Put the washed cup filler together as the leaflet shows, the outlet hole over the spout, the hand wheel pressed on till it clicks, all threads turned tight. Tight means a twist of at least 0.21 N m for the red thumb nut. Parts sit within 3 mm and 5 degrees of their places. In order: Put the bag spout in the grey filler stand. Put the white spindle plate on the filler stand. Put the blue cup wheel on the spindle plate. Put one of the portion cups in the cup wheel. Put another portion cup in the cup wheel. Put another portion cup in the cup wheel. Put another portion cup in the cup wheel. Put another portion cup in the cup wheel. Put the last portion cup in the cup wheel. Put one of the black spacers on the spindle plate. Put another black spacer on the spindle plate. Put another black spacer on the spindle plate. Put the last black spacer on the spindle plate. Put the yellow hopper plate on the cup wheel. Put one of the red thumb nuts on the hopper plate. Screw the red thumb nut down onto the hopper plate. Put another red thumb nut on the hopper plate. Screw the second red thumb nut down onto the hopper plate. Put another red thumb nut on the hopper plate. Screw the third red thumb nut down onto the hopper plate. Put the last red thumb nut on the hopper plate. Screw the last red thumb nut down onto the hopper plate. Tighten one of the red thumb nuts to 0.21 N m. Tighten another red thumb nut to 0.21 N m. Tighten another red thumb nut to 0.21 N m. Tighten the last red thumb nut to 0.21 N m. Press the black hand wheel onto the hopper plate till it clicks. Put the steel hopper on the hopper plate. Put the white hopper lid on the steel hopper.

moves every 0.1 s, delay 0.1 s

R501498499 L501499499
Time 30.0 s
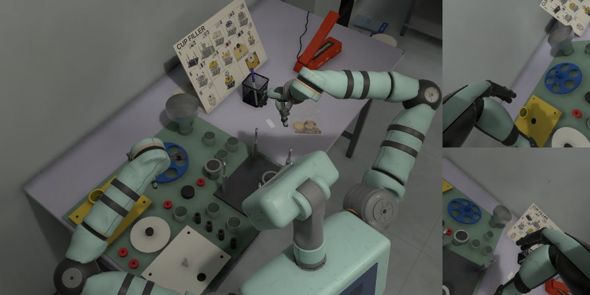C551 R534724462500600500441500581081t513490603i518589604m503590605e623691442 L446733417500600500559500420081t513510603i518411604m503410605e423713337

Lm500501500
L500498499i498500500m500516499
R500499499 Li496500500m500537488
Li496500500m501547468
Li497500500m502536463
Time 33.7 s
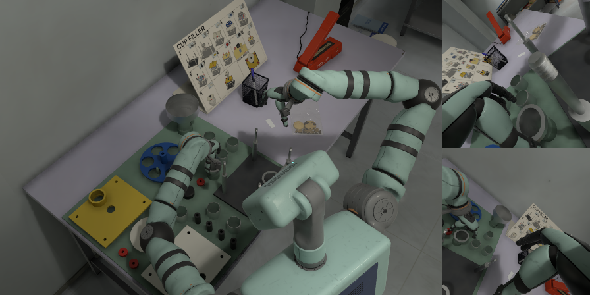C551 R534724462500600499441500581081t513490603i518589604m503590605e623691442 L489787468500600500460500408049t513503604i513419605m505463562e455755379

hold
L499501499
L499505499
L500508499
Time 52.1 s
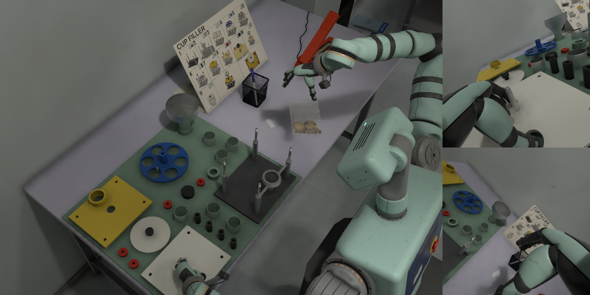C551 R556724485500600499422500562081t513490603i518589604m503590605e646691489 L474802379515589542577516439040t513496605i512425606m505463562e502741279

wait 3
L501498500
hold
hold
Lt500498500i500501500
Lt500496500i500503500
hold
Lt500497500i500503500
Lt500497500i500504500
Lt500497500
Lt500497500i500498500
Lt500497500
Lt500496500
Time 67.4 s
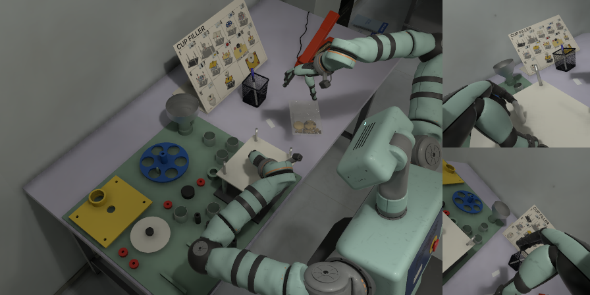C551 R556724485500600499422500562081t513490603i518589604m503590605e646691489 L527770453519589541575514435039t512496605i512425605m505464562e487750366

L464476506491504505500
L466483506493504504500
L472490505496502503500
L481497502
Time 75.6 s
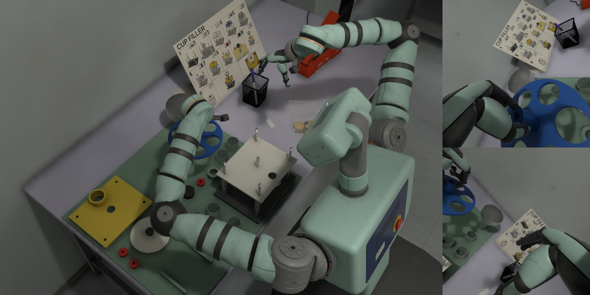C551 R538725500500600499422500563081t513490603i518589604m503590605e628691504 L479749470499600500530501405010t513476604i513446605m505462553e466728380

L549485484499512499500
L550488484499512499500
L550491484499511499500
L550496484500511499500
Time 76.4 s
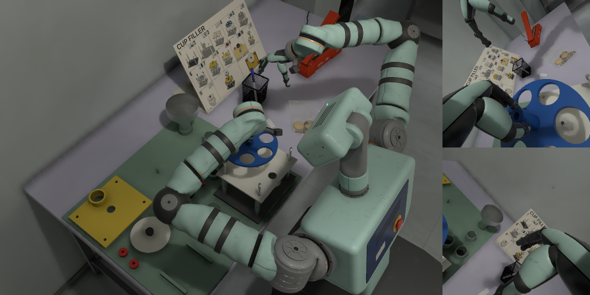C551 R538725500500600499422500563081t513490603i518589604m503590605e628691504 L520744457499600500499500400010t513476604i513446605m505462553e468721384

L509513496
L503507498
hold
hold
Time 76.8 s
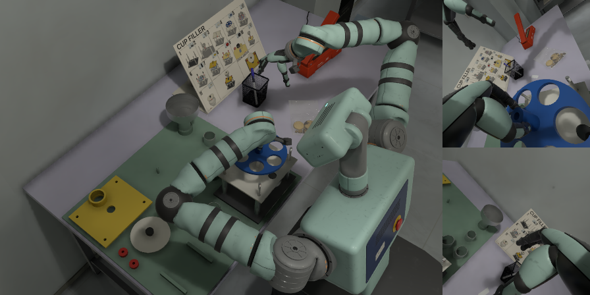C551 R538725500500600499422500563081t513490603i518589604m503590605e628691504 L525750456500600500497500400010t513476604i513446605m505462553e469724386

L501498498
hold
L500499498500499501500
L500500498501498502500
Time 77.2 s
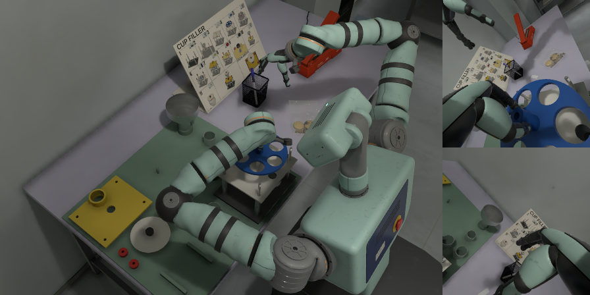C551 R538725500500600499422500563081t513490603i518589604m503590605e628691504 L526750456500600500497500400010t513476604i513446605m505462553e469724386

L501502498
L501503498
L500503498
L500503499
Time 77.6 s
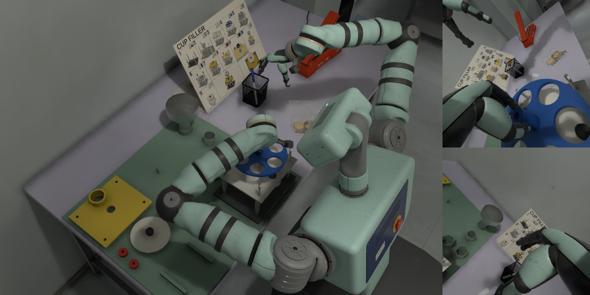C551 R538725500500600499422500563081t513490603i518589604m503590605e628691504 L526752456498600501499501400010t513476604i513446605m505462553e469724387

L500503499
L501504499
L501504498
L500503498
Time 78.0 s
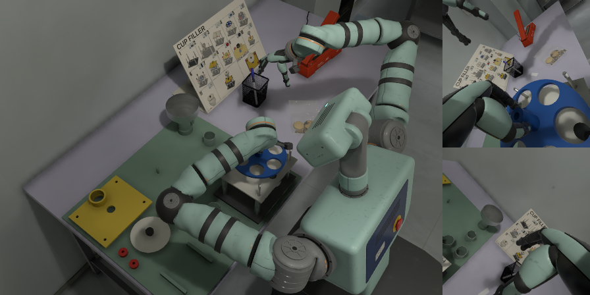C551 R538725500500600499422500563081t513490603i518589604m503590605e628691504 L526755456499600501499501400010t513476604i513446605m505462553e469726387

L500503498
L500503498
L500504499
L500504499t503482494m500500499
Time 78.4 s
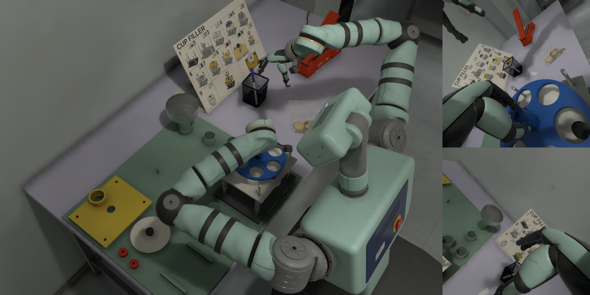C551 R538725500500600499422500563081t513490603i518589604m503590605e628691504 L526757456499600501499501400010t513476604i513445605m505462553e468727386

L500503498
L501503498
L501503499
L500503499
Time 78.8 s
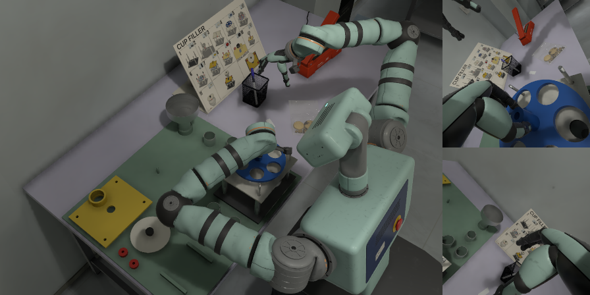C551 R538725500500600499422500563081t513490603i518589604m503590605e628691504 L526759456498600501499501400010t514476604i513446605m505462552e468729386

L500504498
L500504498
L501503498
L501503498
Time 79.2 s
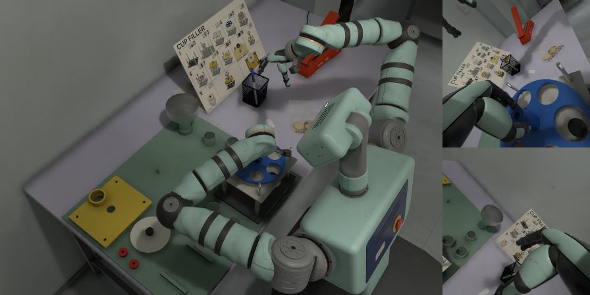C551 R538725500500600499422500563081t513490603i518589604m503590605e628691504 L525762456499600501499501400010t514476604i513445605m505462552e468731386

L501503499
L500503499
L500503498
L501503498
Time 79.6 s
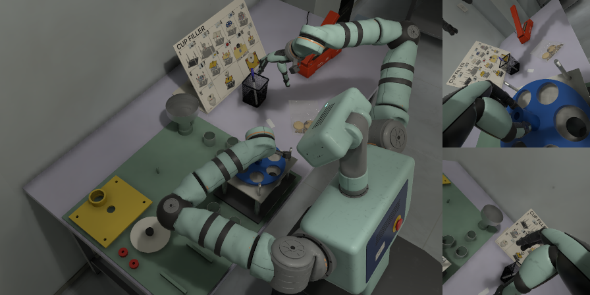C551 R538725500500600499422500563081t513490603i518589604m503590605e628691504 L525764456498600501499501400010t514476604i513445605m505462552e468733386

L501501499
hold
hold
L500500498t501491498i501510497
Lt501500500i500501500
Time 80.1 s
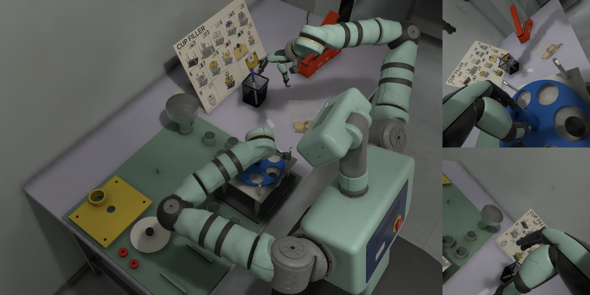C551 R538725500500600499422500563081t513490603i518589604m503590605e628691504 L526765456499600501499501400010t514476604i513445605m505462552e468734386

Lt500501500i500499500
L501499499t500502500i500499500
Lt500502500i500498500
Lt500503500i500498500
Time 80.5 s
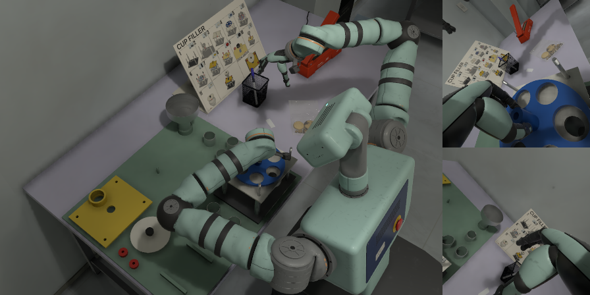C551 R538725500500600499422500563081t513490603i518589604m503590605e628691504 L526765456499600501499501400013t514479604i513443606m505462552e468734386

Lt500508500i500491500m500501504
Lt499513500i500487500m500500505
Lt499515500i500485499m500500505
Lm500500505
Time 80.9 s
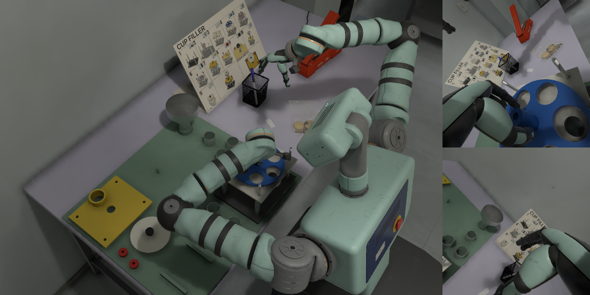C551 R538725500500600499422500563081t513490603i518589604m503590605e628691504 L526765456499600501499501400027t513488604i513433606m505463556e468734386

Li500495500m500500505
hold
hold
Lm500500501
hold
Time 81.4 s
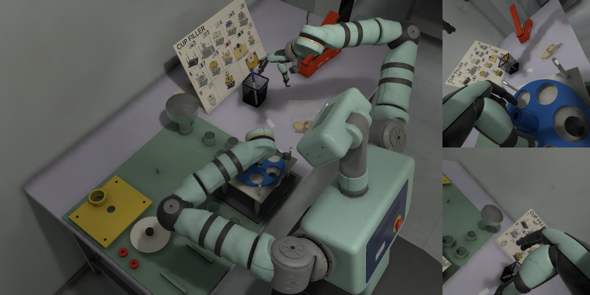C551 R538725500500600499422500563081t513490603i518589604m503590605e628691504 L526765456499600501499501400039t513496604i513426606m505463562e468734386

hold
L499494498
L498486497
L491479492500501500500e496492490
L481475484500503500500e490493477
L472477477500507500500e486498465
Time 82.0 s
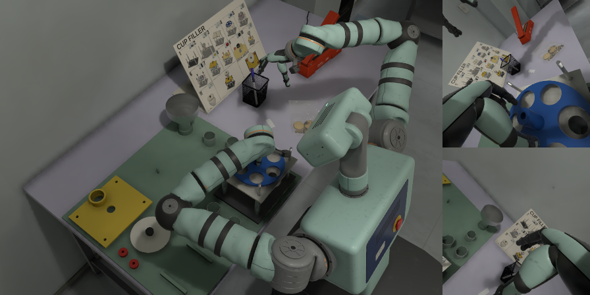C551 R538725500500600499422500563081t513490603i518589604m503590605e628691504 L524760454498600501498501400039t513496604i513426606m505463562e467731384

L464483472500512500500e485508455
L461493470500515500500e487517450
L461504469499516500500e492523451
L464516472499517500500
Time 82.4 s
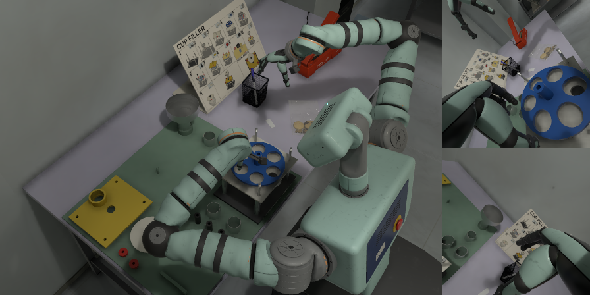C551 R538725500500600499422500562081t513490603i518589604m503590605e628691504 L509754444499600502482502402039t513496604i513426606m505463562e461733365

L468527475499517500500
L474537480499516500500
L480543485499516500500
L486546489499515500500
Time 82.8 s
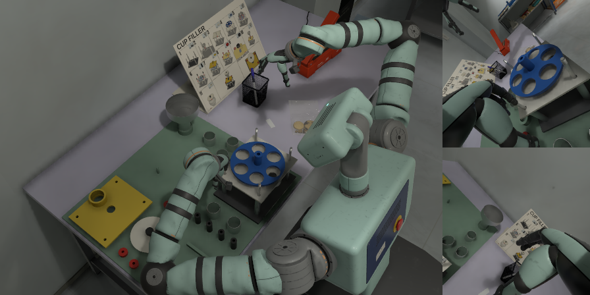C551 R538724500500600499422500563081t513490603i518589604m503590605e628691503 L495765433500600501458501409039t513496604i513426606m505463562e461746348

L492546492499515500500
L496541495499512501500e509530497
L498533497500506501500
L500524499
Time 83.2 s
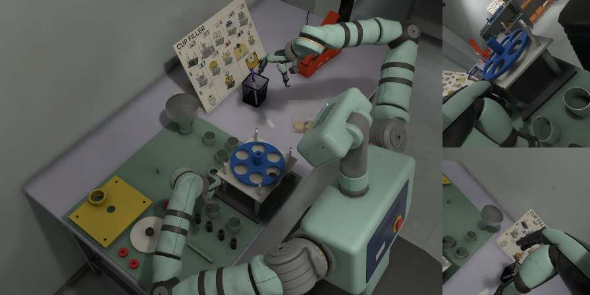C551 R537725500500600499422500563081t513490603i518589604m503590605e628691504 L490785430500600500440500420039t513496604i513426606m505463562e465760343

L500514499
L501506499
L501501499500501500500
hold
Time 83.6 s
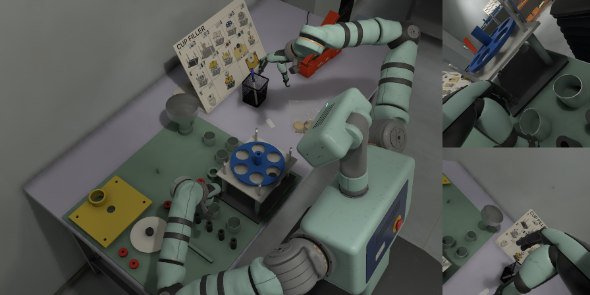C551 R537724500500600499422500563081t513490603i518589604m503590605e628691504 L490793430500600501438500421039t513496604i513426606m505463562e467765342

hold
hold
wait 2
L500499500
hold
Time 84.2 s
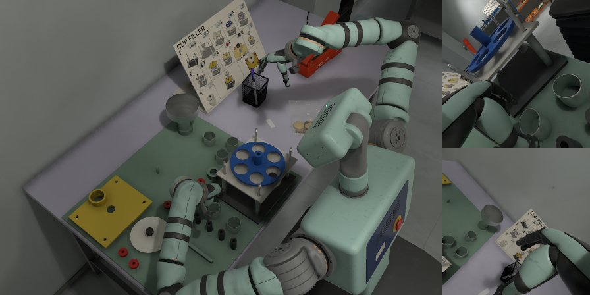C551 R537725500500600499422500563081t513490603i518589604m503590605e628691504 L490793430500600501438500422039t513496604i513426606m505463562e467765342

hold
hold
L502501500
L502504500499500500500
L501507499
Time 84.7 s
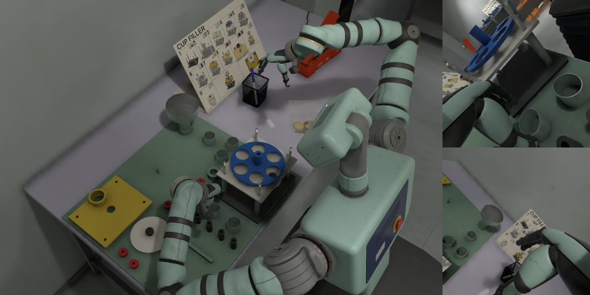C551 R537725500500600499422500563081t513490603i518589604m503590605e628691504 L490794430500600500438500422039t513496604i513426606m505463562e467765342

L501509499
L501509499
L500507499
hold
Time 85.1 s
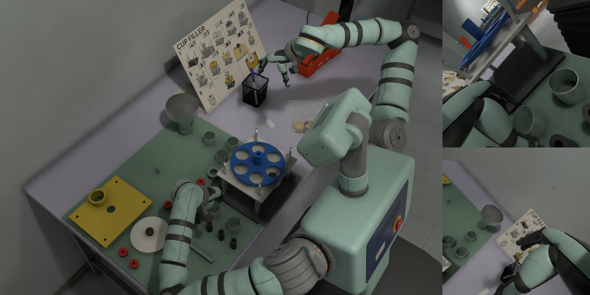C551 R537725500500600499422500563081t513490603i518589604m503590605e628691504 L490798430500600500438500422039t513496604i513426606m505463562e468768342

L501500500
L501499500
hold
Lt500497500i500501500
Lt500495500i500503500
Lt500495500
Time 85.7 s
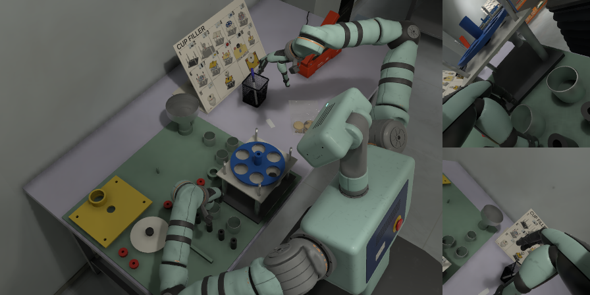C551 R537725500500600499422500563081t513490603i518589604m503590605e628691504 L490799430500600500438500422039t513496604i513426606m505463562e468768342

Lt500495500i500504500
Lt500496500i500504500
Lt500496500i500504500
Lt500496500i500504500
